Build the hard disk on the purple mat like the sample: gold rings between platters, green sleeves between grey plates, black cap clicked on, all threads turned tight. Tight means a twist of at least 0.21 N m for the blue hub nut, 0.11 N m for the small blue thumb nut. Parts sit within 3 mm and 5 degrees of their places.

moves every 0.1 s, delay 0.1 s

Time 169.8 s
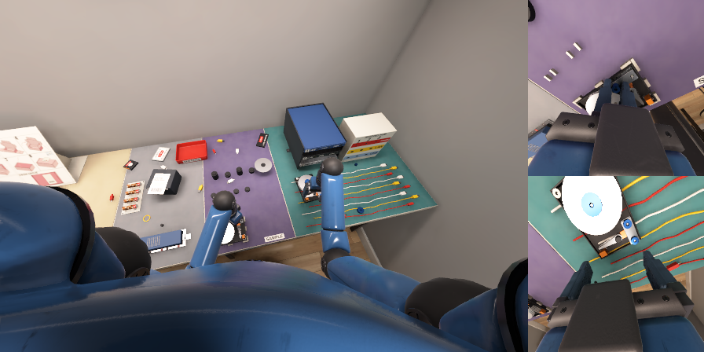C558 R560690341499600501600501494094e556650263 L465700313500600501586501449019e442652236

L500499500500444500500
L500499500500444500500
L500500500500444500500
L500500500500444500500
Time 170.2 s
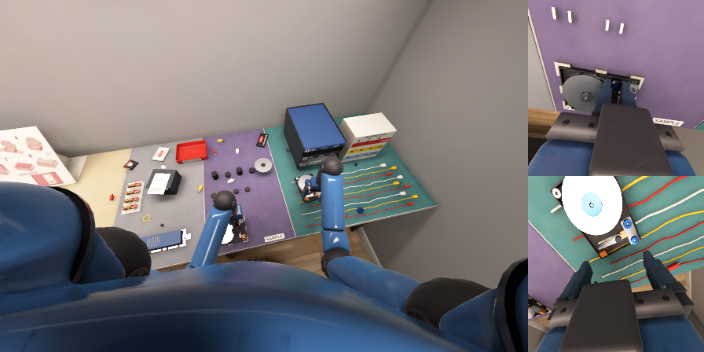C558 R560690341499600501600501494094e556650263 L465700313499600500595501531019e442652236

L500500500500444500500
L500500500500444500500
L499500500501444500500
L499500500501444500500
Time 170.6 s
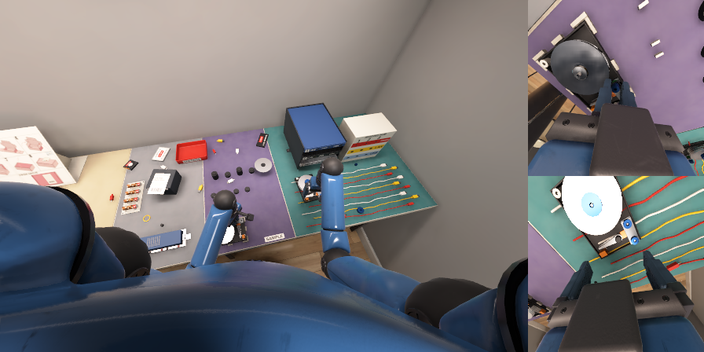C558 R560690341499600501600501494094e556650263 L465700313499600500540501592019e443652237

L500500500500444500500
L501499500500444500500
L500499500500444500500
L500500499500457500489
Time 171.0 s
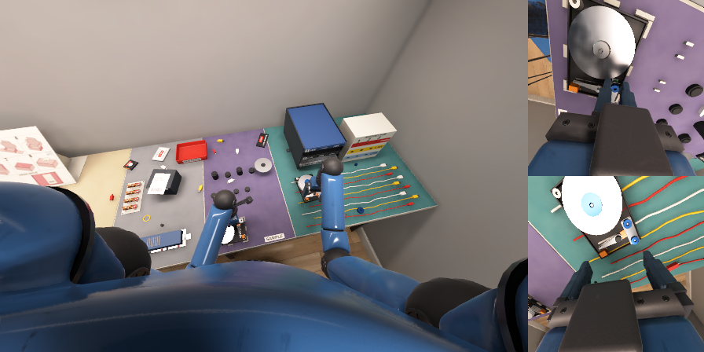C558 R560690341499600501600501494094e556650263 L465700313499600500458500591019e443652237

L500500499500479500500
hold
hold
hold
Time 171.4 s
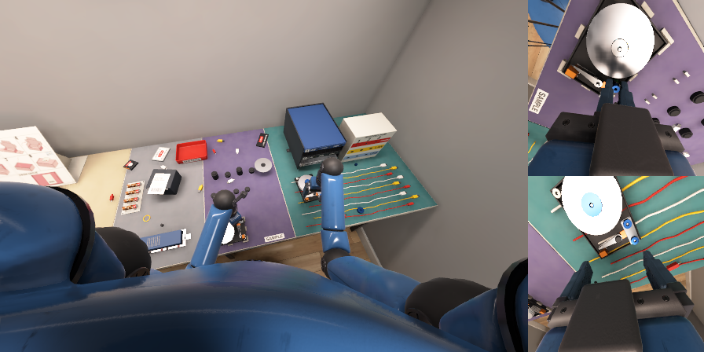C558 R560690341499600501600501494094e556650263 L465700312499600499434500575014e443652237

hold
L500500500500513500500
L500500500500535500500
L500500500500551500500
L500500500500555500500
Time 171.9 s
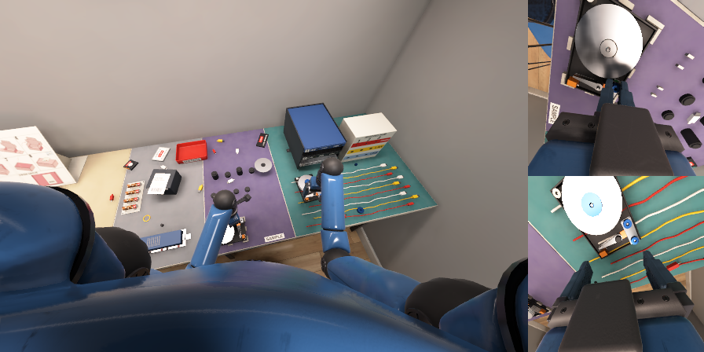C558 R560690341499600501600501494094e556650263 L465700313499600499463500593014e443652237

L500500500500556500500
L500500500500556500500
L500500500500556500500
L500500500500556500500
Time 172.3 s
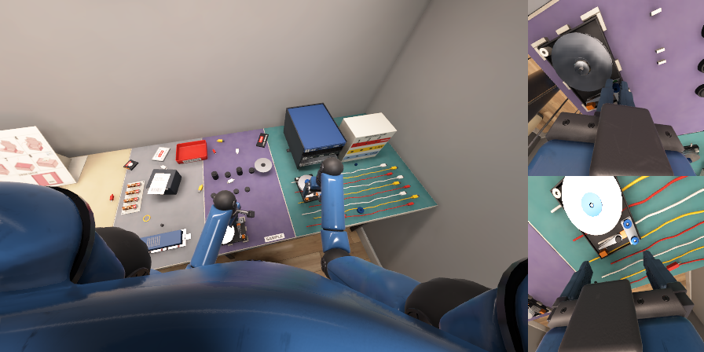C558 R560690341499600501600501494094e556650263 L465700313499600500545500589014e442652237

L500500500500556500500
L500500500500556500500
L500500500500556500500
L500500500500556500500
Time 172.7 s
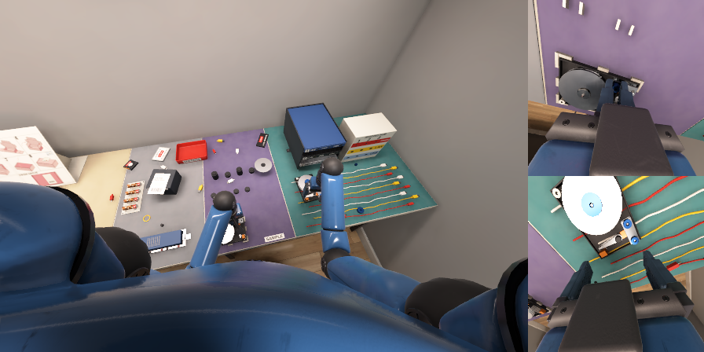C558 R560690341499600501600501494094e556650263 L465700313499600501597500526014e442652236

L500499500500556500500
L500499500500556500500
L500499500500556500500
L500499500500556500500
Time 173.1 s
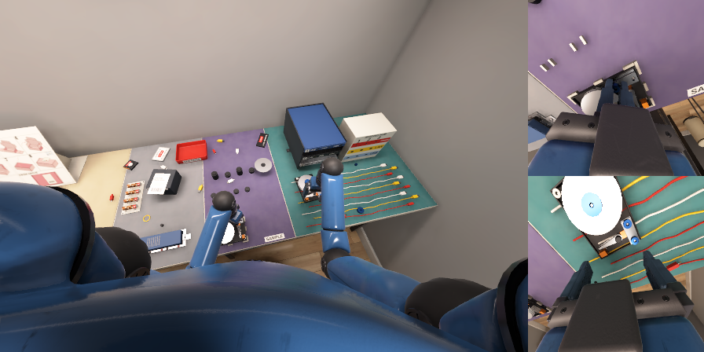C558 R560690341499600500600501494094e556650263 L465700312500600501583500445014e442652236

L500499500500556500500
L500499500500556500500
L500499500500556500500
L500499500500556500500
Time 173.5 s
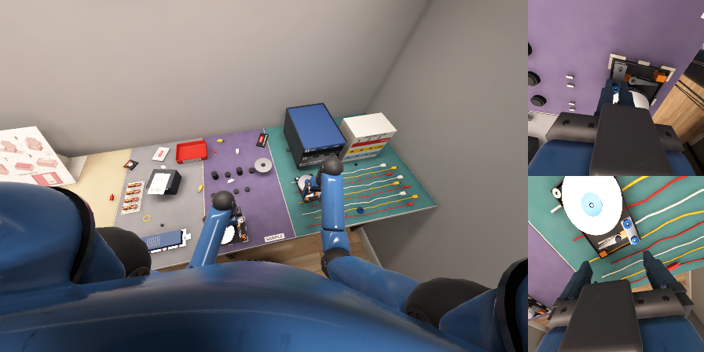C558 R560690341499600501600501494094e556650263 L465700312501600500503500400014e443652236

L500499500500556500500
L500499500500556500500
L500499500500556500500
L500499500500556500500
